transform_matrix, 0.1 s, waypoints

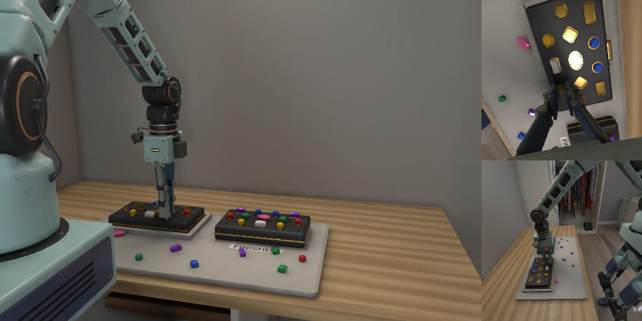R 576 38 70, 0 0 -100, 100 -1 0, 14. Base. Camera -350 -375 417, 95 23 -23, 24 -97 0
matrix: 0.015 1.000 0.004 0.576 1.000 -0.015 0.003 0.038 0.003 0.004 -1.000 0.070; gripper: 0.014
base: 0.000 0.000 0.000

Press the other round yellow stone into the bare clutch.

matrix: 0.007 1.000 -0.003 0.576 1.000 -0.007 0.002 0.038 0.002 -0.003 -1.000 0.053; gripper: 0.000
